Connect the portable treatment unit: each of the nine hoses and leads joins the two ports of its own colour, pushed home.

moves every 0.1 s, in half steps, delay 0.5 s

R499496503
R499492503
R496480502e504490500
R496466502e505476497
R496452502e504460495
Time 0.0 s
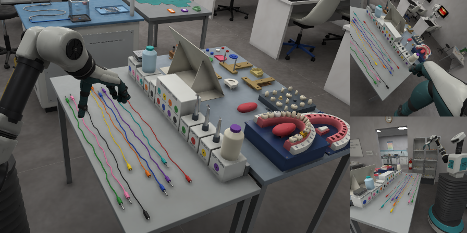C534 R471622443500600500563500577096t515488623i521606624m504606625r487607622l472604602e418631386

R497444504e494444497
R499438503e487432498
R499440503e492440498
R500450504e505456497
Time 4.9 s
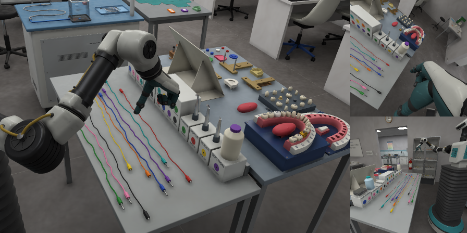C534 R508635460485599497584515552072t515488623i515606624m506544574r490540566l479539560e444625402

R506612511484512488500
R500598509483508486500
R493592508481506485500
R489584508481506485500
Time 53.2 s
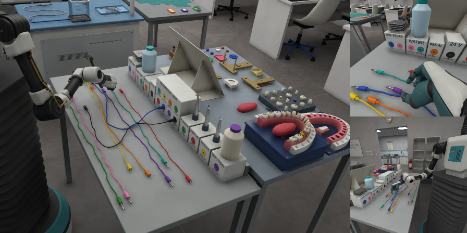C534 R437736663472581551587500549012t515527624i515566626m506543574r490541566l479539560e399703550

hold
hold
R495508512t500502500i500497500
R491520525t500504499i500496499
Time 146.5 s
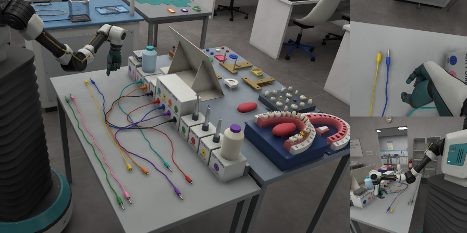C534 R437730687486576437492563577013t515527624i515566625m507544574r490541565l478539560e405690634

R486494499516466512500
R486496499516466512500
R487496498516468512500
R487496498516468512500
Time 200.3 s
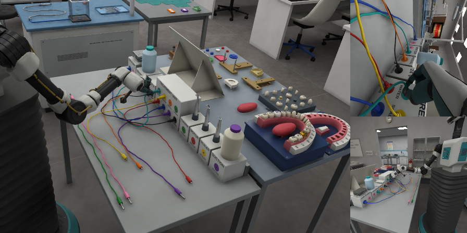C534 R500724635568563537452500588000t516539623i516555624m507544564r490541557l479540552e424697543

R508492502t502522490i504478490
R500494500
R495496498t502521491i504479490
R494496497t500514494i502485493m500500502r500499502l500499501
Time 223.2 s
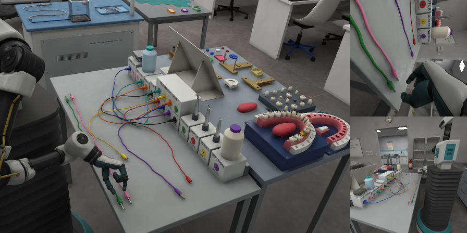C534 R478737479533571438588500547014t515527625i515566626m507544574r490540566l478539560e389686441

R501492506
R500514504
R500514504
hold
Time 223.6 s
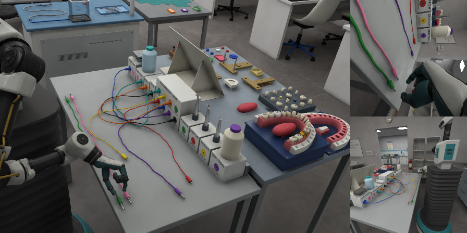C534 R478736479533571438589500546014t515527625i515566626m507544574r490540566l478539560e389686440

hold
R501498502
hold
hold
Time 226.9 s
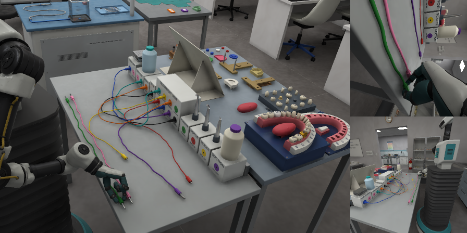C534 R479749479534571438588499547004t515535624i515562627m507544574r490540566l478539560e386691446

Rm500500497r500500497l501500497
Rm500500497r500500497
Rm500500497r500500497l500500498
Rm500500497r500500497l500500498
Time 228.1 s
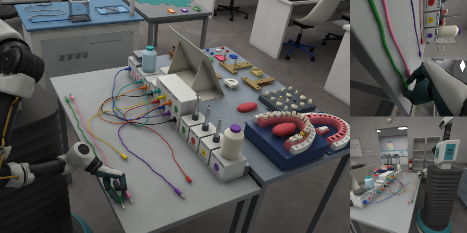C534 R479748479533571438589500547000t515537624i516559626m507544566r490541558l479540553e386690446

R528478569501460502500i502487495
R526484565501460502500t502514495i503485495
R527486563500460500500t502517494i503483494
R527488563501460502500t502519493i503480492
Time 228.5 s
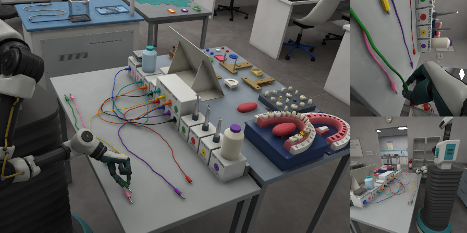C534 R485736493542571443580500560002t515535624i516559626m507545563r490542556l478541551e388695452

R526490561501460502500t503521492i504477491
R525490559501460502500t503523491i505475490
R525492559501460502500t503524490i505475489
R528494560501460502500
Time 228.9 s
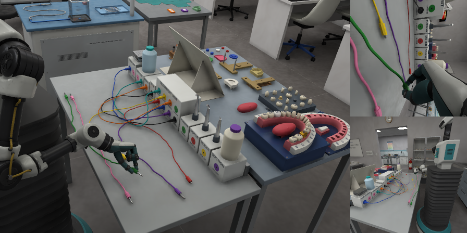C534 R490733505554571455563501578002t515536624i516559626m507545563r490543555l478542551e391697454

R528496560501460502500
R528496560501460502500
R528498560501460502500
R531500561501460502500
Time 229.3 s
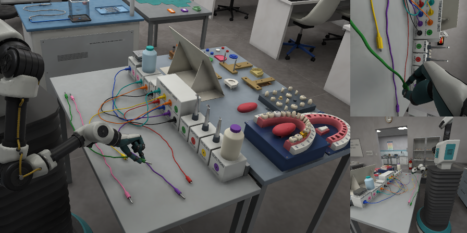C534 R496731518564572473538501592001t515536624i516558626m507545563r490543555l478542551e398699456

R531500561501460502500
R532500562501462502500
R533502564501462502500
R535504565501460502500
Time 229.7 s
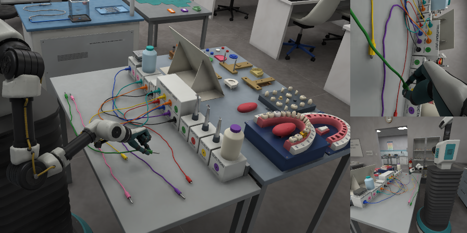C534 R502731531568573492511501599001t515536624i516558626m507545563r490543555l478542551e409700457

R539506568501460502500
R542510573501460502500
R548514581501462502500
R550516580500470500500
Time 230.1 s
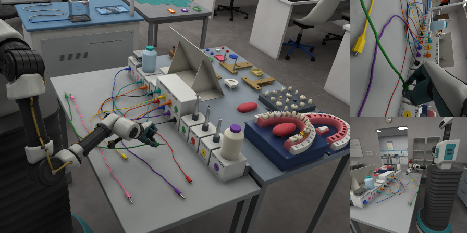C534 R510732546567573513480501598001t515536624i516558626m507545563r490543556l478542551e425701465

R545518571500480500500
R536518553
R525516534
R516512516500500500500
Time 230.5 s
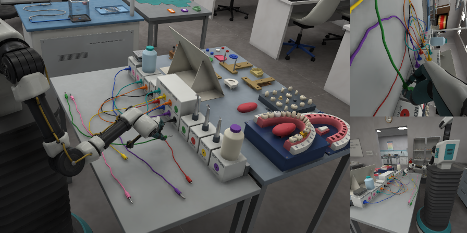C534 R517734559561574529456500590001t515536624i516558626m507545563r490543556l478542551e435700475

R506504506t503520492i504479491
Rt502513496i502486495
Rt502511497i501488496
hold
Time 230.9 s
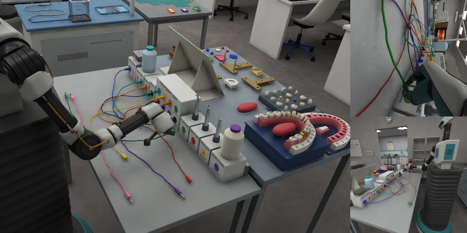C534 R526738573556574537445500584001t515536624i516558626m507545563r490543556l478542551e446698494

Rt502512496i502488496
hold
R496496497
hold
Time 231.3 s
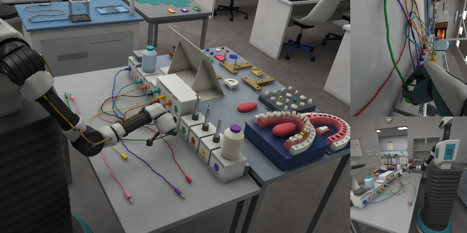C534 R528740574556574537445500584002t516535624i516559626m507545563r490543556l478542551e447697498

R496496497
hold
hold
hold
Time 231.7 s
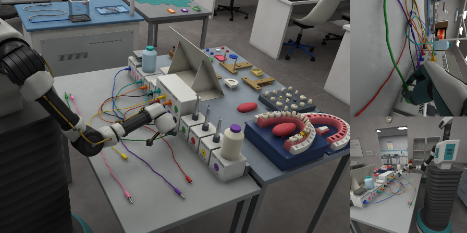C534 R528740574556574537445500584002t516535624i516559626m507545563r490543555l478542551e447697498

R499494503
R501494506501502497500
R503494510503504496500
R503494510501504497500
R504494507t500512496
R505494504500502500500
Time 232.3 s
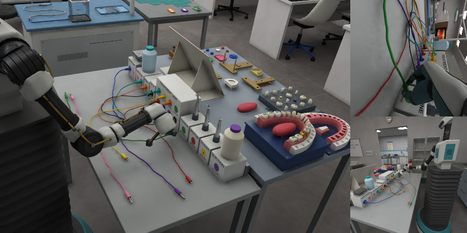C534 R528740574556574537445500584002t516535624i516559626m507545563r490543556l478542551e447697498

R504496503
R504496503
R504496503
R502496504
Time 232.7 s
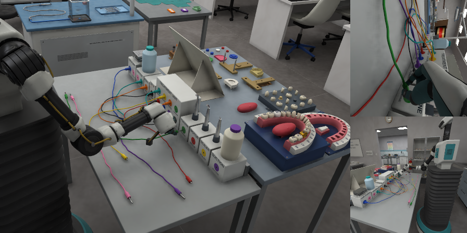C534 R529739576558573536447500585002t516535624i516559626m507545563r490543556l478542551e447697499

R502496504
R502496504
R501496502
hold
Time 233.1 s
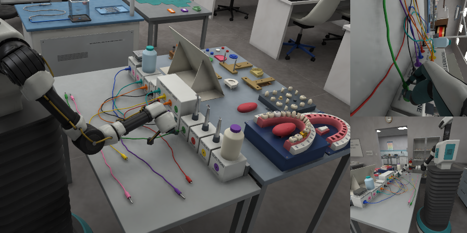C534 R531739576558573536448500585002t516535624i516559626m507545563r490543556l478542551e448696501

hold
R504496503t500514495i502485495
R507496505500498500500t500518494i503481493
R511494508t501518493
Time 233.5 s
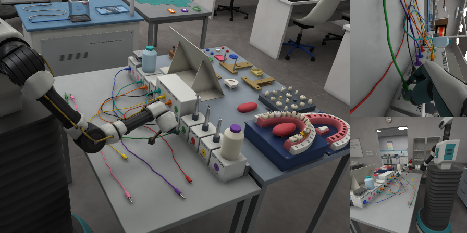C534 R531739577558573536448500585002t516535624i516559626m507545563r490543556l478542551e449696502

R514494508501498497500t501522491i504477490
R516494509501498497500t501525489i505473488
R519494510502498499500t500528487i505469485
R511496508t500531485i503466482
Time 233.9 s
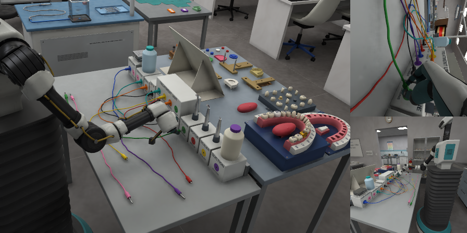C534 R532739577558573536447500585001t516536624i516559626m507545563r490543556l478542551e450695503

R502496504t502534482i506463479
R498496501499502498500t502536481i507461478
R496496500499504498500t501528487i505470485
R496496500t501510497i502489497
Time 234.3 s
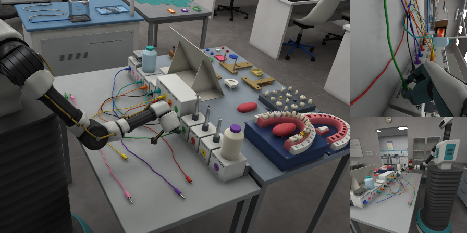C534 R534739578558573537446500584000t517537624i518559626m507545563r490543556l478542551e451694504

Rt500499500i500501500
Rt501497500i500503500
Rt500495500i499504500
Rt499492500i499507499m500498503r500498504l500499504
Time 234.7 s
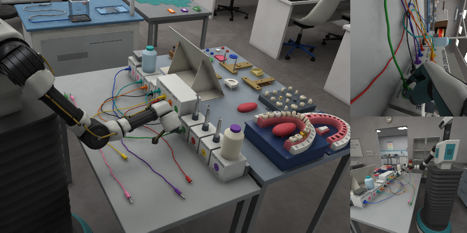C534 R534739578558573537446500584000t517537624i516559626m507545563r490543555l478542551e452693504

Rt498494500i499505499m500499504l500499503
Ri499502499m499500506r500498507l501498505
Rt499500500m500500504r500500504l500500503
Rm500498505r500500504l500501503
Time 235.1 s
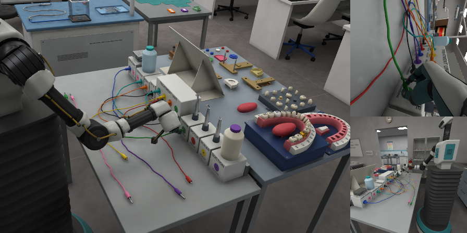C534 R534739578558573536447500585005t517534624i516562627m507545563r490543555l478542551e451694504

Ri500499500m500498504l500500502
Rr500500502
Ri500499500m500500502r500500502
Rm500501502l501500501
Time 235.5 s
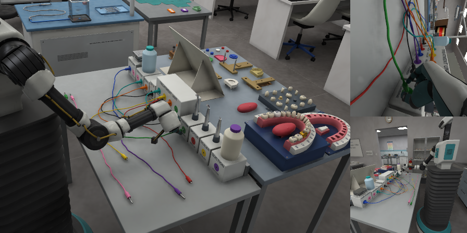C534 R534739578558573536447500585013t516528624i515567626m506544568r490541561l478540555e451694504

R492498498503502496500r500499501l501500501
R481500494507506487500
R474502489509508484500l500499501
R472500490510508481500
R480498493508508485500
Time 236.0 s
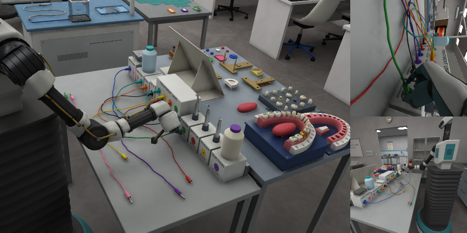C534 R534739578558573536447500585011t515528624i515566626m507542573r490541565l478540558e451694504

R487498498
Rl501500500
hold
Rt500504500i501494500
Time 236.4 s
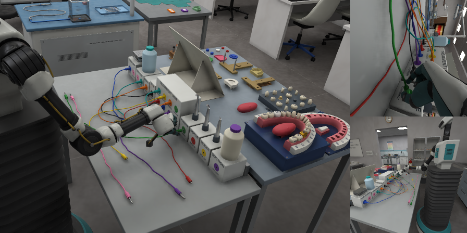C534 R530739576567565537451500587011t515528624i515566626m507543574r490540566l478539559e444699498

hold
Ri500494500
Rt500503500i500496500
Rt500503500i500498500
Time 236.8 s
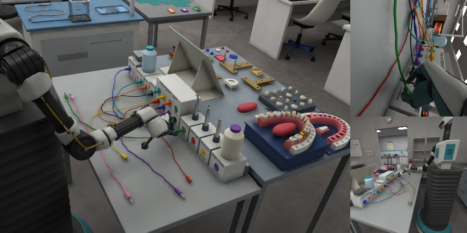C534 R529740576570562537453500588011t515528624i515566626m507543574r490540566l479539559e441701497

Rt500501500i501497499
Rt500508498i501490497m500500499r500500499l500500499
Rt499502499i500497499m500501500r501500500l500500501
R500496500t500508498i501492498m500500499r500500499l500500499
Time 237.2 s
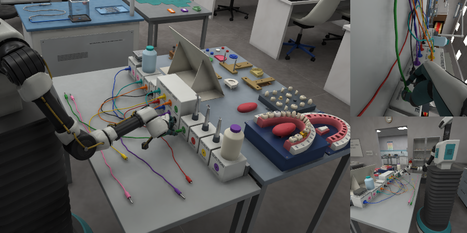C534 R529740576570562537453500588004t516532624i516560626m507543574r490540566l479539559e441701497

R504496503t501517494i503483493m500500497r500500497l501500498
R507496505t503525489i505475487
R509494504i505476488m500500497r500500497l501501497
R515494506t502524490i504477489m500500497r500500497
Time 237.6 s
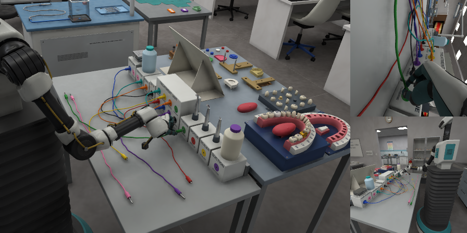C534 R529740576570562537453500588000t516536624i516555625m507543573r490540565l479539559e441701497

R517492507t502523490i504478489m500500497l500500498
R521490509t502522491i504478490m500500497r500500497l500500498
R525490512t501520492i503480491m500500497l500500498
R526490515t501519493i503481492m500500497r500501497l500501498
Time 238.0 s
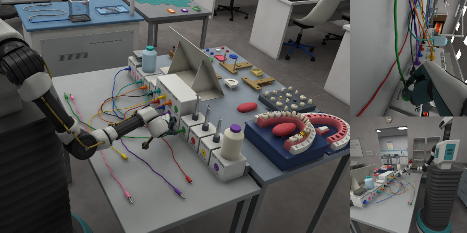C534 R529740576569562537453500588000t516537623i516553624m507543570r490540563l479539557e442700497

R532490517t501518493i503482492m500500497l500501498
R535490518t501517494i503484493m500501498l500501498
R534492516t501516495m500501498r500501499
R527492512t500515495i502485494m500501499l500501499
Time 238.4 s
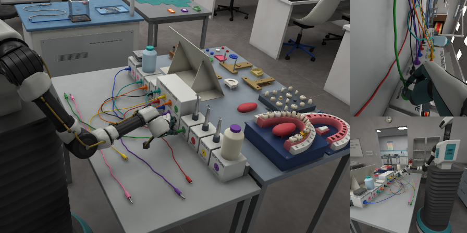C534 R530739576569563537453500588000t516537623i517554625m507543567r490540560l479540554e443700498

Rt500516495i502484494r499501499
Rt500516494i502483493r499501499
Rr500501499
hold
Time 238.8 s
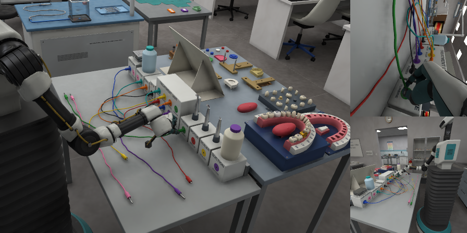C534 R532739578568563537453500588000t517537623i517554625m507544563r490541557l478541552e445698501

R524490510t500514495i503485494r500501500
R517492507
R509494504
R500498500
